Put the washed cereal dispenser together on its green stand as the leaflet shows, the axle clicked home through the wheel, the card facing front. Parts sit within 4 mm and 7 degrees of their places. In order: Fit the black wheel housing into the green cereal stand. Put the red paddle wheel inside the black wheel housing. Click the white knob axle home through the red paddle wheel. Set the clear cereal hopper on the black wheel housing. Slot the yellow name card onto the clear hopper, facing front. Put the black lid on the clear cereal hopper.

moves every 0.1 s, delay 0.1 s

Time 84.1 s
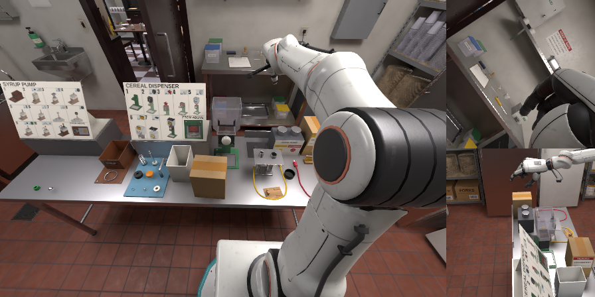C547 R557573442535577554483448584056t521513677i521619678m509562606r486557594l469555584e538531275

R558499518509488478500
R555507512506486479500
R550515505503485480500
R544526496500483482500
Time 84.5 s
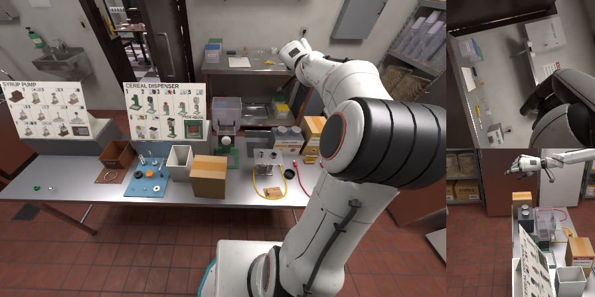C547 R581575450544558569452450572056t521513677i521620678m509562606r486557594l469555584e544534283

R541537488496481483500
R538545480493482486500
R533548474491483489500
R529548468490484491500
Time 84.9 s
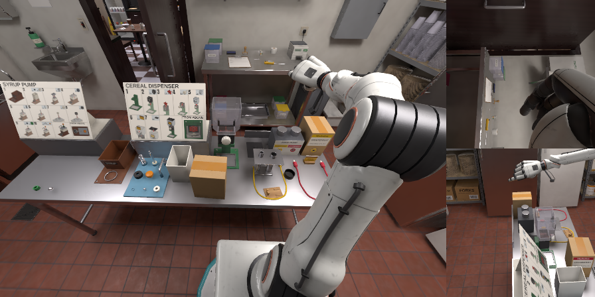C547 R597591445537552577424470558056t521513677i521620678m509562606r486557594l469555584e554537289

R525546465489485493500
R522544463488486495500
R521543461488487496500
R519541459488488497500
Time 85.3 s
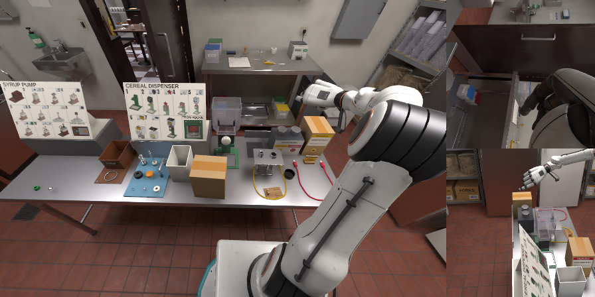C547 R608611429526560575410487542056t521513677i521620678m509562606r486557594l469555584e563540291

R518538457487489497500
R517537454487490498500
R516534454487490499500
R515533453487490500500
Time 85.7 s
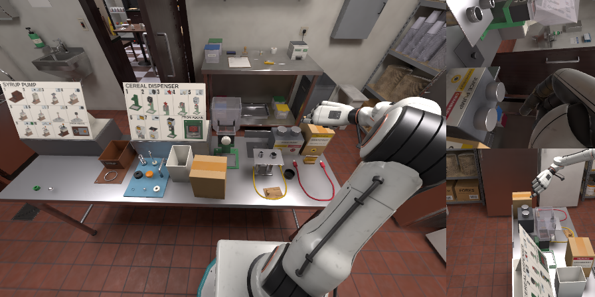C547 R615629410517572568404496527056t521513677i521620678m509562606r486557594l469555584e570543291

R515531453487490500500
R515533454487490500500
R516535456486490501500
R515538473486491501500
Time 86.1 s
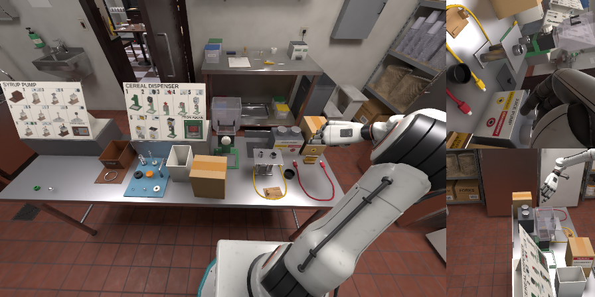C547 R622645389507583556401500512056t521513677i521620678m509562606r486557594l469555584e578547291

R512539498489493501500
R506533516492496501500
R501521522
R498509517499500499500
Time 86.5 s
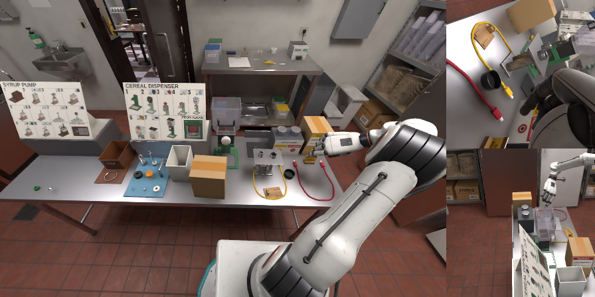C547 R626660388500590544400498503056t521513677i521620678m509562606r486557594l469555584e587559299

R498501508
hold
R499498500
hold
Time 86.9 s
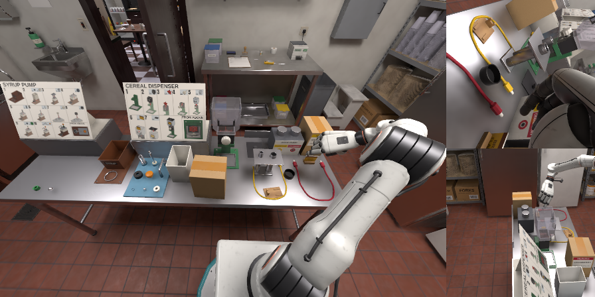C547 R626662391500590544400499503056t521513677i521620678m509562606r486557594l469555584e588563302

hold
hold
R498498500
R497498500
hold
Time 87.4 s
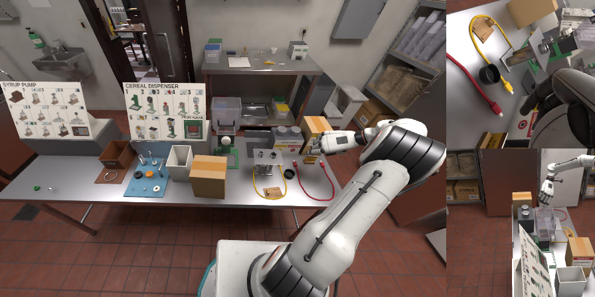C547 R625662392501590544400499503056t521513677i521620678m509562606r486557594l469555584e588562302

hold
R500500500
R500507504
R501515509
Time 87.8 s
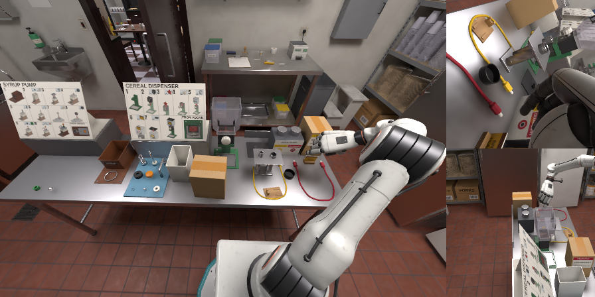C547 R625662392501590544400499503056t521513677i521620678m509562606r486557594l469555584e588562303

R501520513500500499500
R501521513
R500520511
R500518509
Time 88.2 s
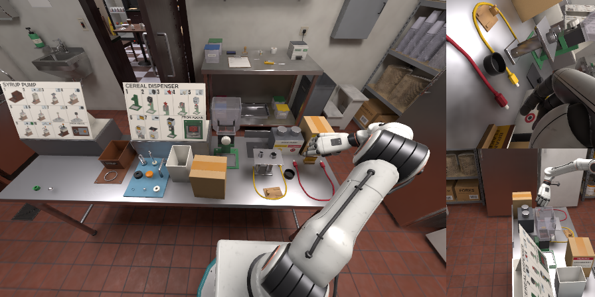C547 R626671397501590543400500503056t521513677i521620678m509562606r486557594l469555584e591569307

R500514508
R499511506
R499506503
hold
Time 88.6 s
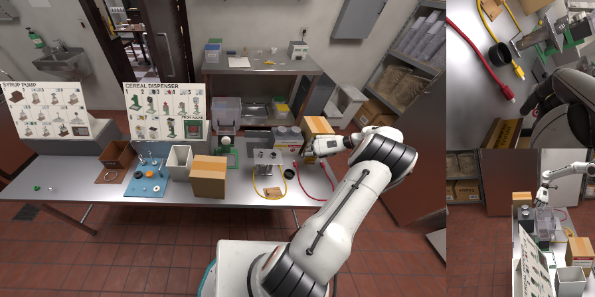C547 R626678401501590544400500503056t521513677i521620678m509562606r486557594l469555584e592575310

hold
hold
Rt500503500i500497500
Rt500508500i500491500
Rt500512500i500488500
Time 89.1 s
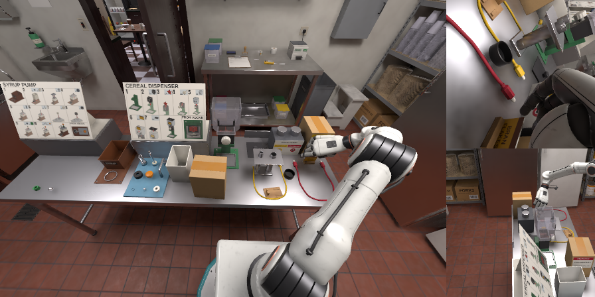C547 R626678401501590544400500503056t521513677i521619678m509562606r486557594l469555584e592575310

Rt500511500i500488500
Rt500509500i500495500
Rt500499500i500498500m500500499
Rt501503499i501495499m500500497r500501498l501501498
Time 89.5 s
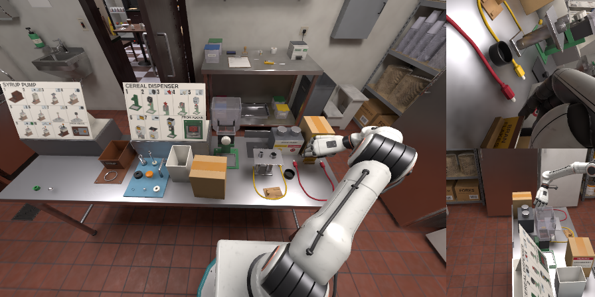C547 R626678401501590544400500503041t521523677i521609678m509562606r486557594l469555584e592575310

Rt501508499i501488499m500499495r500500496l501501496
Rt500510499m500500495r500500496
Rt499502500i499501500m500500503r500500502l500499502
Rt500502500i500502500m500501504r500500503l500499503
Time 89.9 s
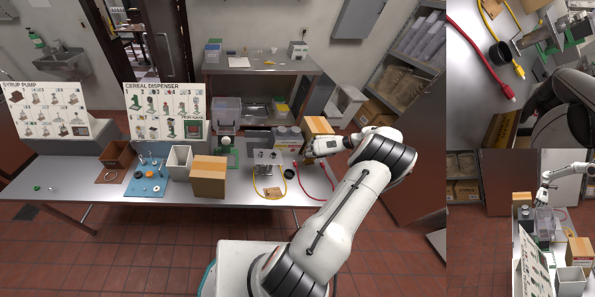C547 R626678401501590544400500503028t522531676i522598677m509561601r486557590l470556581e592575310

Rt500504500i500499500m500501499r500501499l500500499
Rt500498501i500502501m500500501r500500501l500500501
Rm500500502
Rm500500503
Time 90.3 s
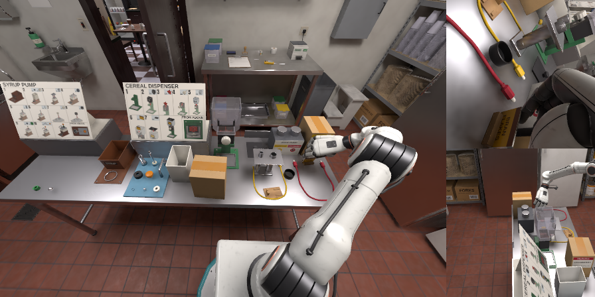C547 R626678401501590544400500503026t522533676i522600678m509562602r486557591l470556582e592575310

Rt500498500
Rt500493500i500506500
Rt500488500i500512500
Rt500485500i500515500
